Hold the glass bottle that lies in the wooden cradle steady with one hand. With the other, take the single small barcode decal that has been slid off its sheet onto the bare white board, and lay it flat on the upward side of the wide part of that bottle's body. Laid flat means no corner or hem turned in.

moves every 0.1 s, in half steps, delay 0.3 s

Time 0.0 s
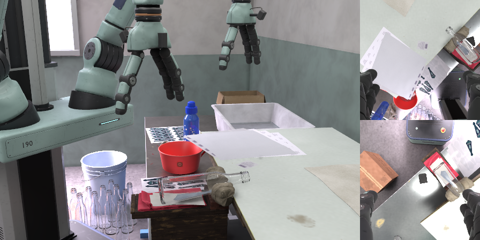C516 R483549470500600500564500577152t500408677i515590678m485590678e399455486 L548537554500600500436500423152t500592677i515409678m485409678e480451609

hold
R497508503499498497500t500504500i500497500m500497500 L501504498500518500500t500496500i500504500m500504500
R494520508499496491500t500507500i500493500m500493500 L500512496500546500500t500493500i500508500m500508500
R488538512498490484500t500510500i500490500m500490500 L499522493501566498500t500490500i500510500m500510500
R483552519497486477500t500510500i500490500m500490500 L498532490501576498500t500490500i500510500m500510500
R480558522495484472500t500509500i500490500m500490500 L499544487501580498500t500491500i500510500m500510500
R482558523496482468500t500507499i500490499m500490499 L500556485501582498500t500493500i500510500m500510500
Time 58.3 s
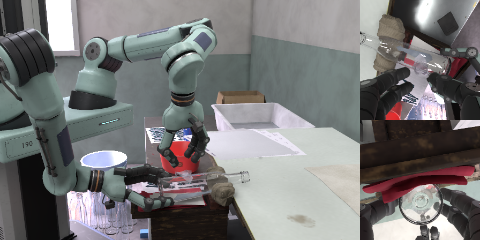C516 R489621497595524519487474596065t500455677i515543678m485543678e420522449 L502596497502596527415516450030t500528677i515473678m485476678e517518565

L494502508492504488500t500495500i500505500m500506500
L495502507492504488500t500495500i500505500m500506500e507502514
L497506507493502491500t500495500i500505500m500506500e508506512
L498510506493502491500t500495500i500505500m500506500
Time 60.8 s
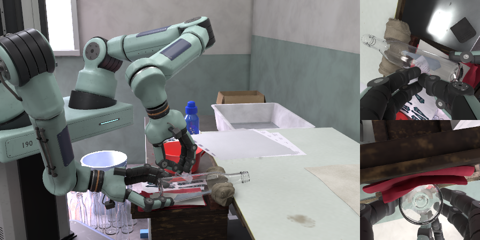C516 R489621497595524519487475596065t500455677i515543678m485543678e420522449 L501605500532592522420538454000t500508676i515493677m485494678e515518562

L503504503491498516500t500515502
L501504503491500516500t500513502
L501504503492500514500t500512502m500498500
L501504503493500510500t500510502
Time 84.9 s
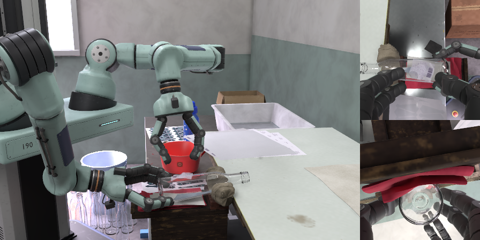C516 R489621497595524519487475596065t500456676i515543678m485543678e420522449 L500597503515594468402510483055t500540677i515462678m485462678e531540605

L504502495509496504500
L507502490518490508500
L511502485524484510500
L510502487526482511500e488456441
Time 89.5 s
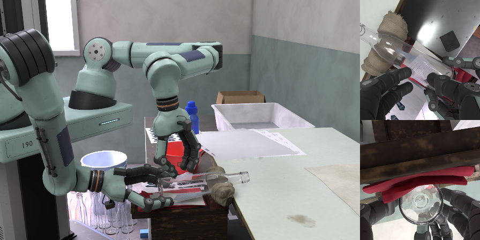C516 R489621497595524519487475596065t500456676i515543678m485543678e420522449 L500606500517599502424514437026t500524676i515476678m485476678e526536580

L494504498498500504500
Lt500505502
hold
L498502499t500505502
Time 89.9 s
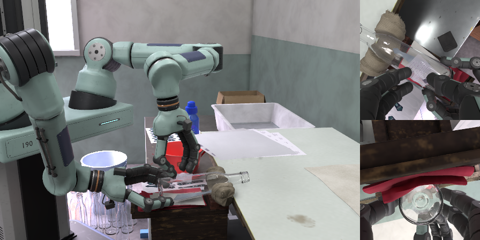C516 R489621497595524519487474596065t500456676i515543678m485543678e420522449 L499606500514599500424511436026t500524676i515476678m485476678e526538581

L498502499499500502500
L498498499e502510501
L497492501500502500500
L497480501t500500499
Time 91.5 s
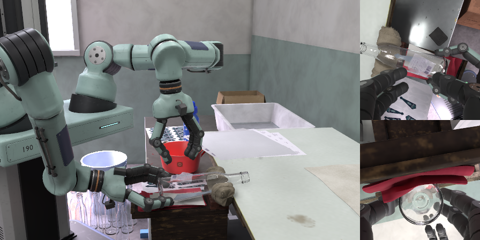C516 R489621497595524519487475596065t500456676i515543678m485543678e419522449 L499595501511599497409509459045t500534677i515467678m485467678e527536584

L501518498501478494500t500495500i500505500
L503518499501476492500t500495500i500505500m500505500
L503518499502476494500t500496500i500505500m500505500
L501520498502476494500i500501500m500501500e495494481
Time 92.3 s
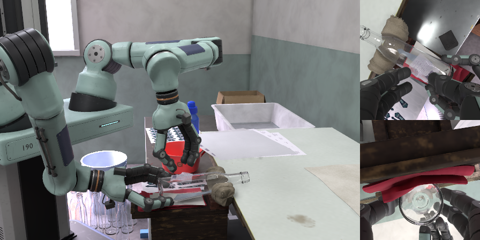C516 R489621497595524519487475596065t500456676i515543678m485543678e420522449 L500601500517598503423516438029t500526677i515474678m485474678e525532580

L500512500500500500500t500501500i500500501m500501500
L502510501i500499501
L502506501m500499501
Lt500504502
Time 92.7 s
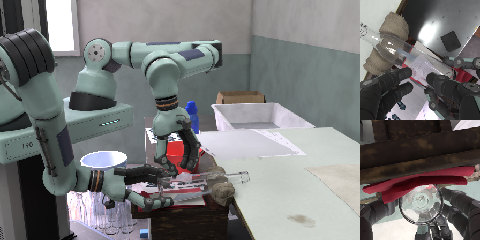C516 R489621497595524519487475596065t500456676i515543678m485543678e420523449 L500605501518598503424516437023t500522676i515477677m485477677e525535579

hold
Lt500505502
hold
Lt500506502
hold
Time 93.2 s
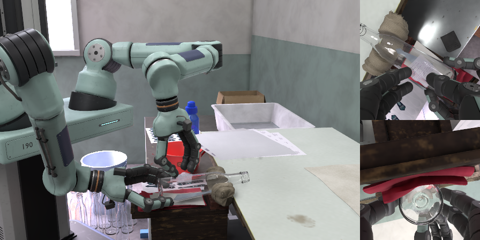C516 R489621497595524519487474596065t500456676i515543678m485543678e420523449 L500606501518598503424516437025t500523676i515476678m485476678e525535579

Rt500504500i500496499m500496499 L500506500t500507502
hold
Lt500507502
Rt500505500m500497500 Lt500507502
hold
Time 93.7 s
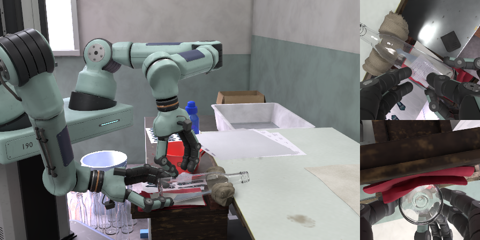C516 R489621497595524519487474596065t500455676i515543678m485543678e420523449 L501606501518598503424516437026t500524676i515476678m485476678e525535579

Lt500508503
hold
hold
Lt500508502
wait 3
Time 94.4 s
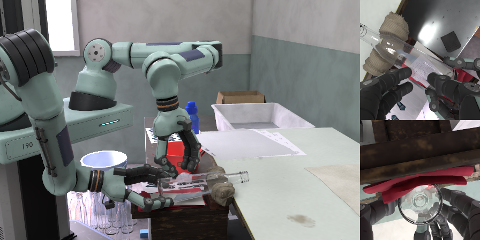C516 R489621497595524519488474596065t500455677i515542677m485542678e420523449 L501606501518598503424515437028t500526676i515476678m485476678e525535579

hold
Rm500498500 Lt500508502
hold
Ri500498500
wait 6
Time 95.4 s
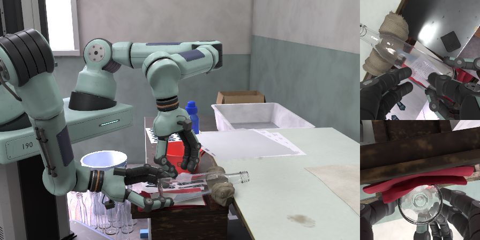C516 R489621497595524519488474596065t500455677i515543678m485542678e420523449 L500605501518598503424515437028t500526677i515476678m485476678e525535579

hold
hold
Lt500507503
hold
hold
Lt500507502
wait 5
Lt500507501
hold
hold
L500504500499502502500
L500502500498504506500
L501500503495504507500t500505502
L501498503495502507500
L500498500496502505500t500501501
L496500498497500503500t500498500
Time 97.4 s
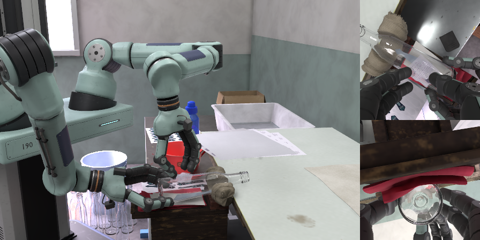C516 R489621497595524519488474596065t500455677i515543678m485543678e420522449 L500605501516599502423513438030t500529677i515476678m485476678e526536581

Lt500495499
L496500498499500502500
Rt500504500 L496502498t500497499
L496502498498500504500e501514503
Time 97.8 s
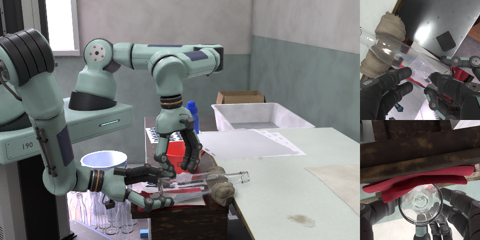C516 R489621497595524519487474596065t500455677i515543678m485543678e420522449 L500605501512599498422508438033t500531678i515476678m485476678e527539584

L496502498497500503500
L498500499497500503500
L499500497497500503500
L498502499498500504500
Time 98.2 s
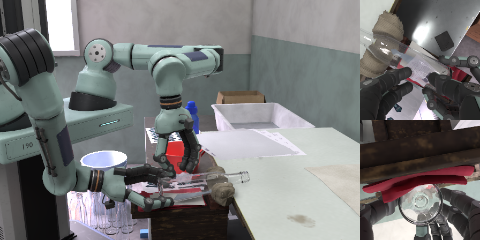C516 R489621497595524519487475596065t500455677i515543678m485543678e420522449 L499605500511599497422507438028t500527677i515476678m485476678e527540584

L500502500498500504500
L500500500497502503500
hold
Li500500499
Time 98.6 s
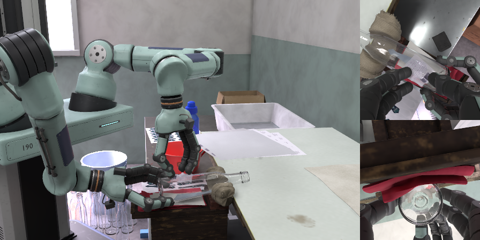C516 R489621497595524519488475596065t500455677i515543678m485543678e420522449 L499606500508600495422504438028t500526677i515476679m485476678e527542585

L500498500
L500492500
L498484499
L498476499m500499500e501482498
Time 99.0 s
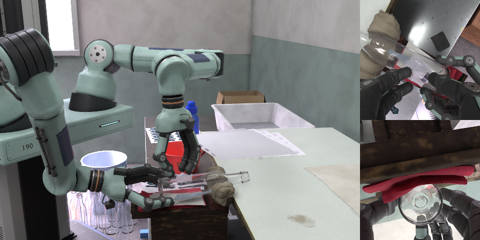C516 R489621497595524519488474596066t500455677i515543678m485543678e420522449 L499606500507600494421502438028t500526677i515476678m485476678e527543586

L497474501499510497500t500504500i500496501m500496500e499490502
L498476504499524493500t500507500i500492501m500492500e501494503
L500480504498530490500t500510499i500489500m500490500e500498504
L502482505498532490500i500492500e502504510
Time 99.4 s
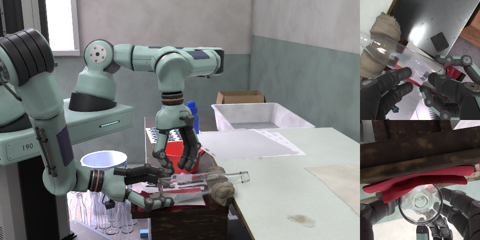C516 R489621497595524519488474596066t500455677i515543678m485543678e420522449 L499603500507600494421502438028t500526677i515476678m485475678e527540586

L503482508498532490500t500504500e502504510
Rt500504499 L503484508499530491500e503506512
L504488506499520493500
hold
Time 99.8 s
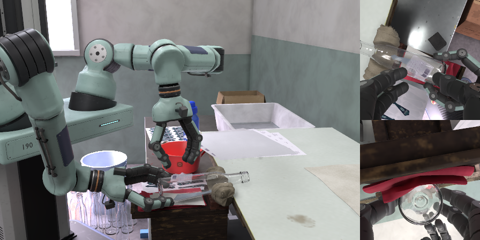C516 R489621497595524519488474596065t500455677i515543678m485543678e420522449 L499598500512599490411506455047t500536676i515466678m485466678e528540587

L500500500500502500500
Rt500505500
Ri500497500m500497500
L500500504498500499500t500502500i500498500m500498500
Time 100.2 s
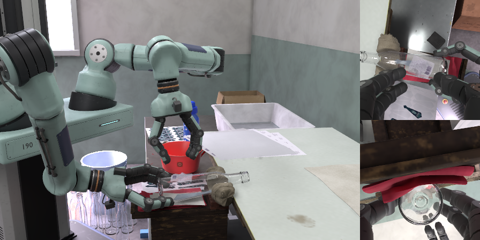C516 R489621497595524519487475596065t500455677i515543678m485543678e420522449 L499596502515598487406510469050t500537677i515465678m485465678e528541589

L499500513488506497500t500505500i500494500m500494500
Rt500504499 L497500523478510495500t500509500i500491500m500491500
Ri500497500 L496502529472514494500t500508500i500492500m500492500e504576571
L496502529470516494500
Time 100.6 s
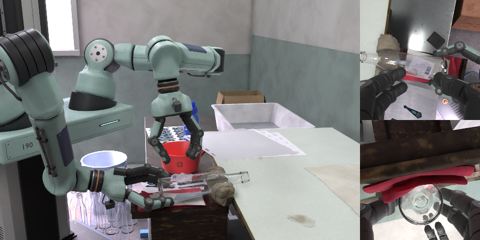C516 R489621497595524519487474596065t500455677i515543678m485543678e420522449 L499596502514598487405510469051t500537677i515464678m485464678e528541589

L497502527468516493500
L495502526468514493500
L495502526468514493500i500499500e467616577
L497502527470514494500e456618577
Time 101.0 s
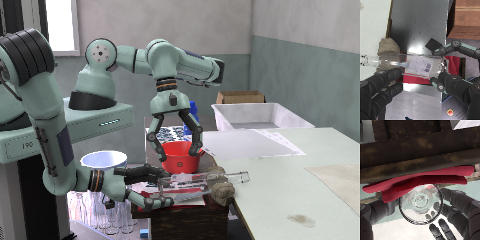C516 R489621497595524519487475596065t500455677i515543678m485543678e420522449 L499596506516593468403509476068t500546677i515456678m485456678e529555603

L497504527473514493500e453596578
L499502523476510494500e458564571
L499500513486506496500e477532544
hold
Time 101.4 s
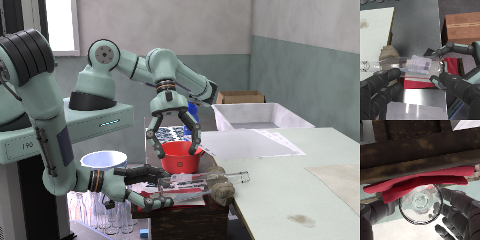C516 R489621497595524519487475596065t500455676i515543678m485543678e420522449 L498596511516583446402509485069t500547677i515455678m485455678e523578620

hold
hold
L503490503504500502500
Rt500502500i500499500m500499500 L508476508510498502500t500504500i500496500m500496500e530442491
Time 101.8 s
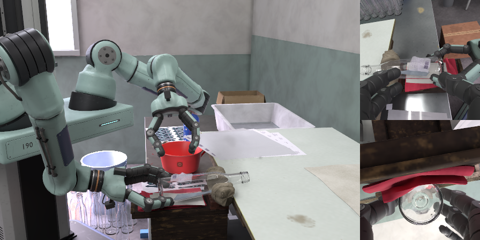C516 R489621497595524519487475596065t500455676i515543678m485543678e420522449 L498596514516576436401511489069t500547677i515455678m485455678e518586630

Rt500499500i500501500m500501500 L513462514519498502500t500508500i500492500m500492500e542412479
L517454520525498502500t500509500i500491500m500490500e546382479
Rt500499500i500501500m500501500 L523452527531498504500i500493500m500493500e543362490
R500500500t500499500i500501500m500501500 L525452533533496505500e533358495
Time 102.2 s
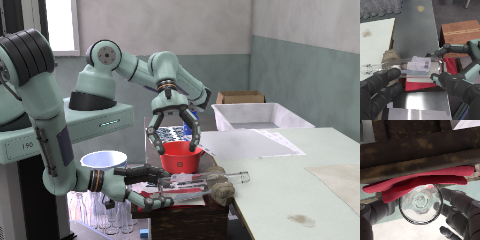C516 R489621497595524519487475596066t500455676i515543678m485543678e420522449 L498593515515578439401510489071t500548677i515454678m485454678e520581629

R490496498t500498500i500502500m500502500 L526454535531496504500e518370493
R480492496t500494500i500506500m500506500 L525458537531498504500t500501500e511386500
R464486493t500492500i500509500m500509500 L522468531524498504500
R453480493t500490500i500511500m500511500 L517476522516498503500
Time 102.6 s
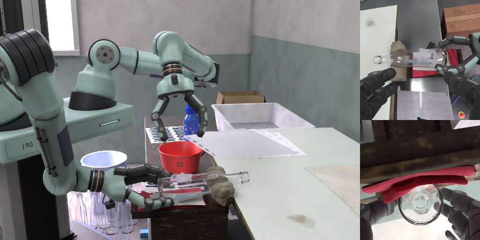C516 R489621497595524519487475596068t500454677i515544678m485544678e420522449 L503584521514589456401510489088t500556677i515445678m485445678e529555626

R448476489t500489500i500511500m500511500 L510488513
R448476489i500508500m500509500 L504496506503500499500
R460478492t500495500i500505500m500505500
R472484494
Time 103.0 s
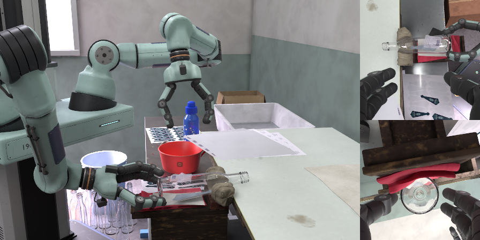C516 R483618495595524519488475596085t500446677i515553678m485553678e416520446 L507577528512595472401509489089t500557677i515445678m485445678e530536627

R486490498
hold
hold
R500500500
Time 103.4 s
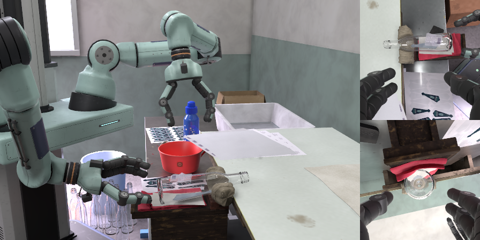C516 R473614493595525519488475596101t500438677i515561678m485561678e410516443 L508577529513595473401510489089t500557677i515445678m485445678e530535627

hold
hold
hold
R498500499
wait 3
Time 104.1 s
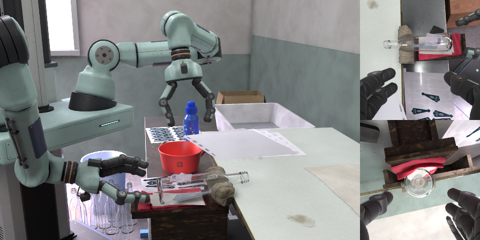C516 R473613493595524519487475596101t500437677i515561678m485561678e410516443 L508577529513595473401510489089t500557677i515445678m485445678e530535627

hold
hold
hold
hold
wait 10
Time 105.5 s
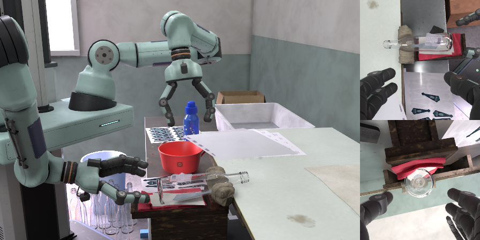C516 R473613493595524519487475596101t500437677i515561678m485561678e410516443 L508577529513595473401510489089t500557677i515445678m485445678e530535627

done
